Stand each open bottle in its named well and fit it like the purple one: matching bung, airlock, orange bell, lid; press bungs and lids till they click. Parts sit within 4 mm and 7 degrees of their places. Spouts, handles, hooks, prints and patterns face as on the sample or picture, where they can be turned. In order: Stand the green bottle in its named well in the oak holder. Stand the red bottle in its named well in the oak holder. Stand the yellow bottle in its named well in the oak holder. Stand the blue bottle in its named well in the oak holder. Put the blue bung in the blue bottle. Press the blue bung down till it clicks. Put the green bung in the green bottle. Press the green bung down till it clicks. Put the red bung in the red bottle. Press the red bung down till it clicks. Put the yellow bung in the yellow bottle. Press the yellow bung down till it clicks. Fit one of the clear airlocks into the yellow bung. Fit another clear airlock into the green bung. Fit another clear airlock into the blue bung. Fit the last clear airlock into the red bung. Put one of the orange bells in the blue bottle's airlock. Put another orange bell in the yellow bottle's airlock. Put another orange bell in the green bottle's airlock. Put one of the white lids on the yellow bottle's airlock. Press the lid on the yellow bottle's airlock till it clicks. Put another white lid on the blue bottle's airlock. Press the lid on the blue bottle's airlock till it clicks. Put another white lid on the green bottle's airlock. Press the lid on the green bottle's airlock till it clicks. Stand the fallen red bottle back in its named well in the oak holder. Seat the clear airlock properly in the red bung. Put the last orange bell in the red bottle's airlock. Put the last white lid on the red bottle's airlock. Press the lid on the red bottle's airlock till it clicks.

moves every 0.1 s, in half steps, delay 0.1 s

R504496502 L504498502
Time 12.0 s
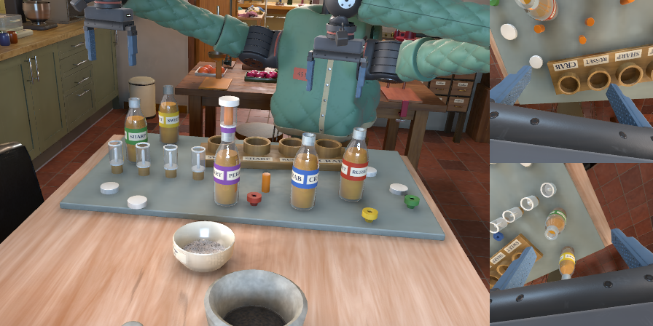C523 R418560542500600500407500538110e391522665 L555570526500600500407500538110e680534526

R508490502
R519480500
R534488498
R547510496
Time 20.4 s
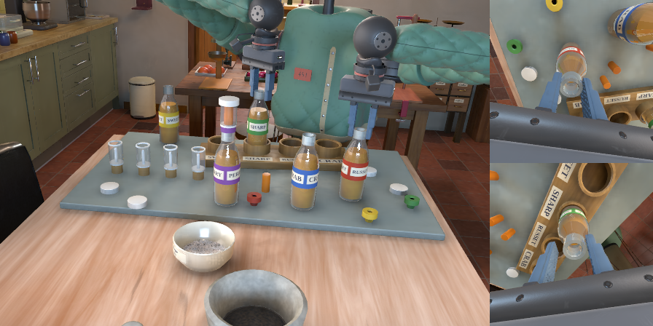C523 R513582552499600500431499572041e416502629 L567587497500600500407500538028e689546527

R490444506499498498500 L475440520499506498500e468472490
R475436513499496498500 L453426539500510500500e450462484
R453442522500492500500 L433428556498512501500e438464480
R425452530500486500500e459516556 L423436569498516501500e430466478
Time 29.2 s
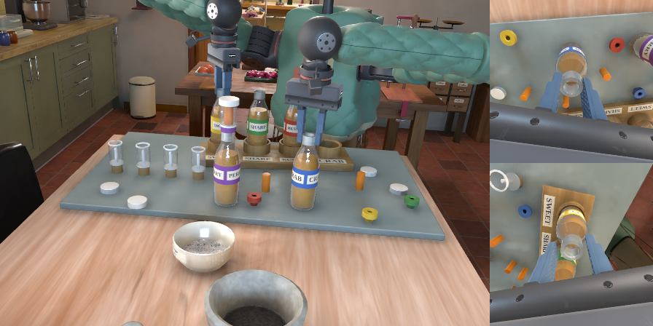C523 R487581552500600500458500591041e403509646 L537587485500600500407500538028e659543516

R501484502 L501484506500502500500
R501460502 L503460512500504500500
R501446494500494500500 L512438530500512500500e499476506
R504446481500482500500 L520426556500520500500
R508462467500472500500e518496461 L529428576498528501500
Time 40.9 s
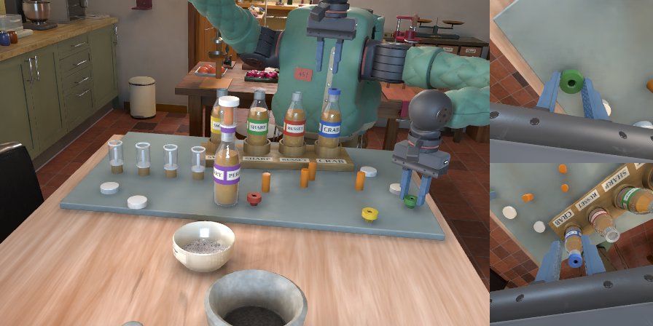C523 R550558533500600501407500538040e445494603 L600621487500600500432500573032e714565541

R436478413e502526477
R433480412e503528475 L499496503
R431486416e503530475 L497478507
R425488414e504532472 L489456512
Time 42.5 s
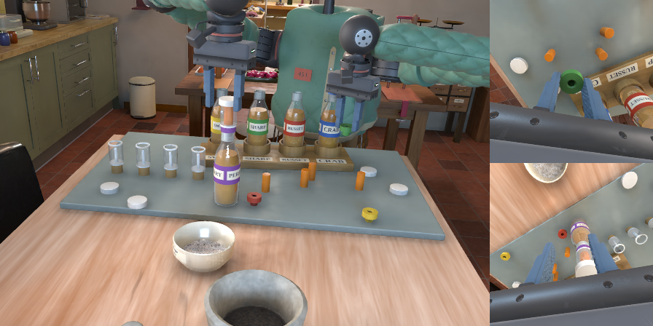C523 R489567469500600501407500538048e443517589 L561587515500600500419500559032e688548526

R461574479e505556471 L420448564500490500500
R476568489e504552476 L418448565500488500500
R489554497e505542478 L418446565500488500500
R497540502e509534480 L418450565500488500500
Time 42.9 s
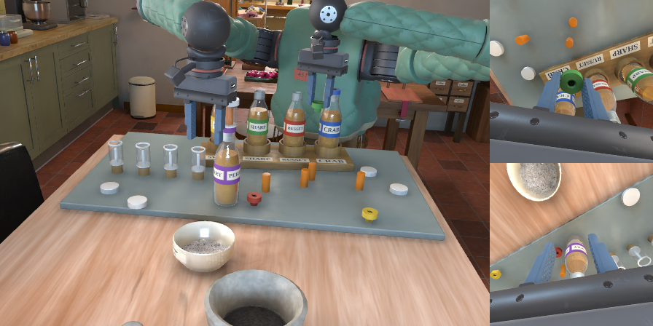C523 R481582464500600500407500538048e442525586 L545577528501600500415501552032e671539521

R500518504 L415450565501488502500
R502504503 L415456565501488502500
L415462565498490501500e403466492
L415470565498490501500e401468496
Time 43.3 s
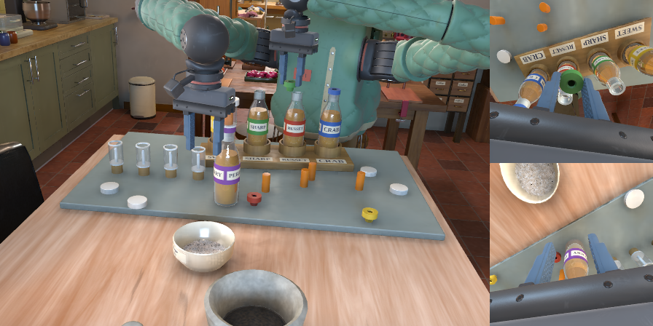C523 R481586464499600500407499538048e441528586 L528567541500600500411500545032e653531518

L427488557500490500500e415480496
L441504549501490502500e429498495
L459518533e449510494
L477524519e470516493
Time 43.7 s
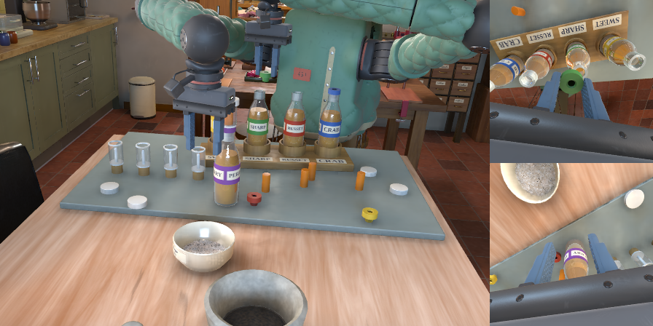C523 R481586465500600500407500538048e441528586 L514566551500600500408500539032e636524518

L492514510500498500500e484516493
R502496503 Le492512495
L502498503
hold
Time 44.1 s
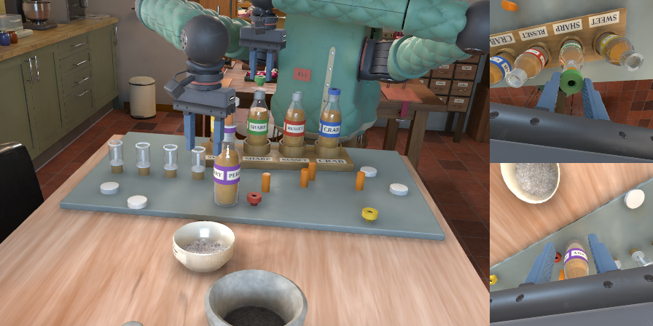C523 R481586465499600500407500538048e441528586 L512569553500600500407500538032e632524518

hold
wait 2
L503498501
hold
hold
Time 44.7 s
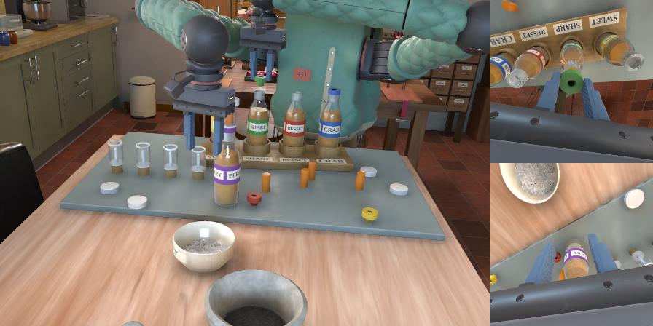C523 R481586465500600500407500538048e441528586 L512569552500600500407500538032e632524518

hold
L498506504
L496516505
L499522506
L500520504
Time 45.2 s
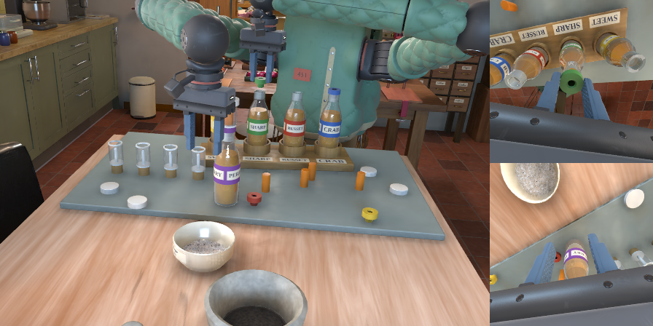C523 R481586465499600500407500538048e441528586 L512571553500600500407500538032e632525517

L501522502
L501524502
hold
L501508502500502500510
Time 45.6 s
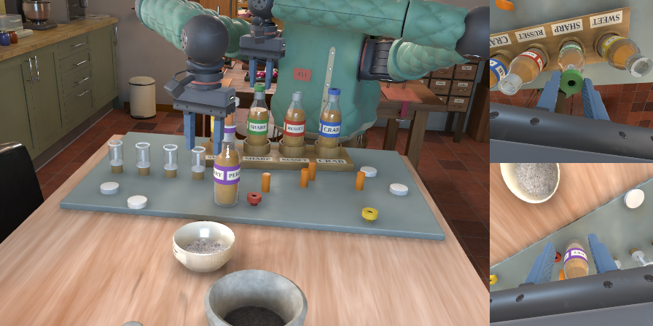C523 R481586465500600500407500538048e441528586 L512575553500600500407500538032e632528517

L501504502500502500508
L501502502500500500500
L500496504
L500490504
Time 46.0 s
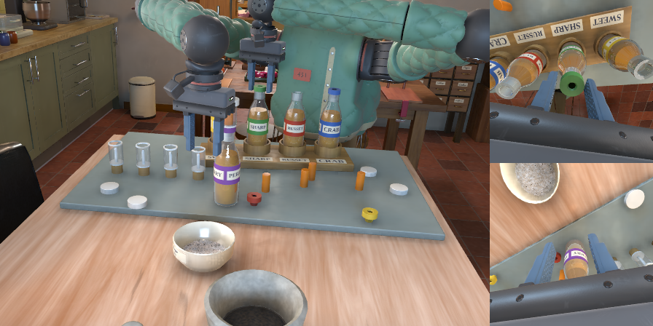C523 R481586464500600500407500538048e441528586 L512577552500600500408500538040e632529516

R500496504 L499472506
L500456504
L500462504e498488504
L501482502
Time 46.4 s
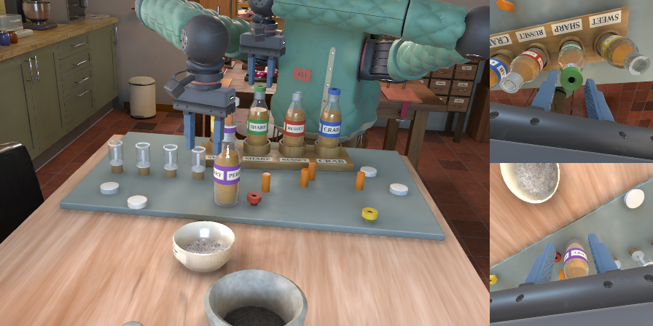C523 R481586465500600500407500538048e441528586 L512572553500600500408500538040e632527517

hold
hold
L499498503500500500461
hold
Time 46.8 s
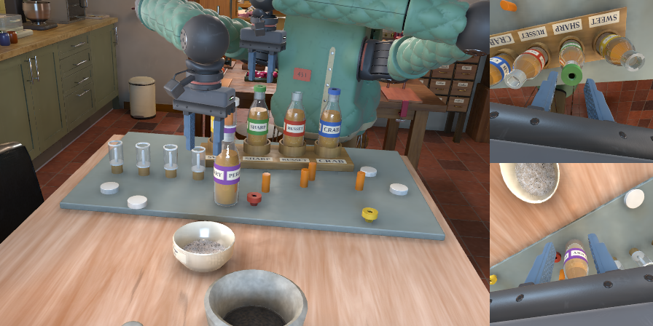C523 R481586465500600500407500538048e441528586 L512570553500600500408500538040e632525518

hold
hold
hold
hold
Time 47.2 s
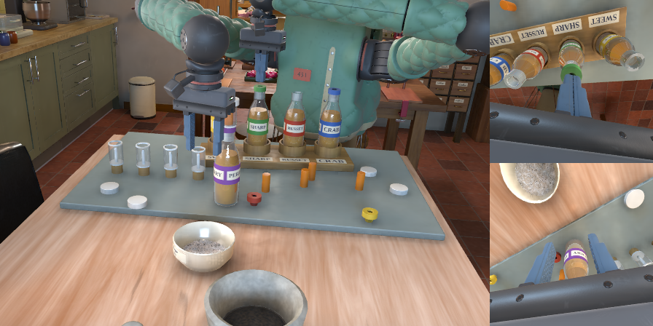C523 R481586465500600500407500538048e441528586 L512570553500600500408500538000e632525518

L501498502
L501506502
L501512502
L500518504
L500516504
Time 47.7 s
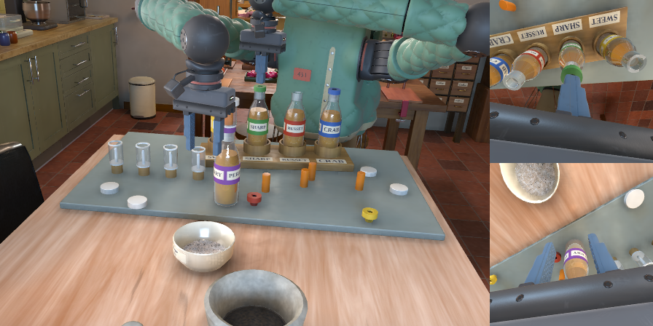C523 R481586465500600500407500538048e441528586 L512572553500600500408500538000e632526517

L499516503
L499516503
L499522503
L500526500
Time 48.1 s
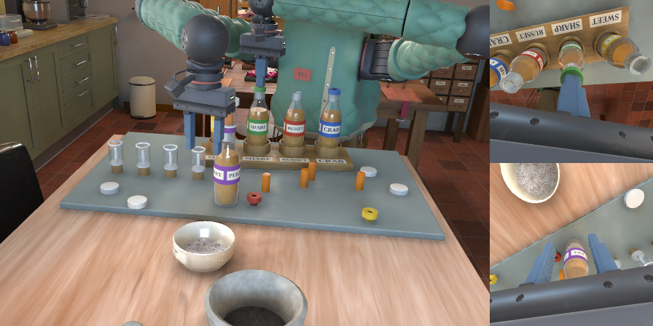C523 R481586465499600500407500538048e441528586 L512574553500600500408500538000e632527517

L500530500
L498534501
hold
hold
